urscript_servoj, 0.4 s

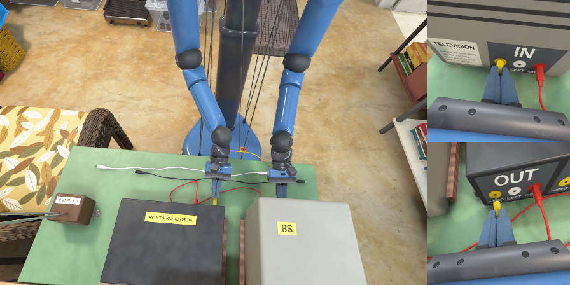R joints -26 0 78 143 39 49, 558 -70 46, 76 -4 -64, -4 -100 1, 5. L joints -11 -4 80 -34 -25 -148, 572 178 52, 83 9 -55, 1 -99 -14, 5. Torso joints 786. Base. Camera 769 -112 872, -46 3 -89, -3 100 5
servoj([-0.4615, 0.0073, 1.3684, 2.5043, 0.6752, 0.8585]) # right
rq_move(241) # right
servoj([-0.1837, -0.0681, 1.3992, -0.6017, -0.4300, -2.5865]) # left
rq_move(242) # left
set_torso([0.786])
set_base([0.000, 0.000, 0.0000])

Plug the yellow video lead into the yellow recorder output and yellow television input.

servoj([-0.4561, 0.0163, 1.3622, 2.4997, 0.6684, 0.8598]) # right
rq_move(255) # right
servoj([-0.1809, -0.0624, 1.3894, -0.6100, -0.4149, -2.5831]) # left
rq_move(255) # left
set_base([0.000, 0.000, -0.0004])
